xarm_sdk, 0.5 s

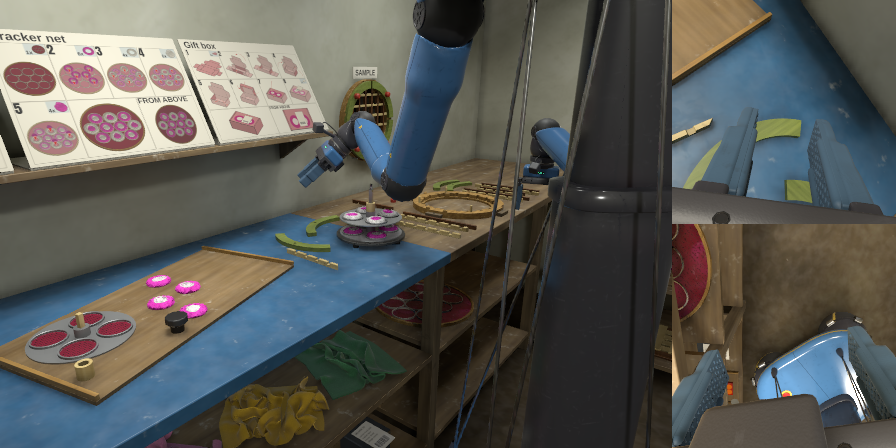R 572 -187 857, 0 0 -100, -42 -91 0, 94. L 539 504 958, -2 74 -67, 98 16 15, 40. Base. Camera -789 405 1233, 95 1 -30, 0 -100 -1
right.set_servo_cartesian([572.1, -187.2, 857.0, -179.8, -0.1, -25.0])
right.set_gripper_position(850)
left.set_servo_cartesian([538.7, 503.5, 958.2, 167.6, -46.8, 108.2])
left.set_gripper_position(361)
base.move(0.0, 0.0, 0.0)

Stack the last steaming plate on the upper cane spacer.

right.set_servo_cartesian([571.9, -187.1, 857.1, -179.8, -0.1, -25.0])
left.set_servo_cartesian([473.3, 611.9, 946.1, 169.7, -46.4, 116.0])
left.set_gripper_position(443)
base.move(0.1, 0.0, 0.0)
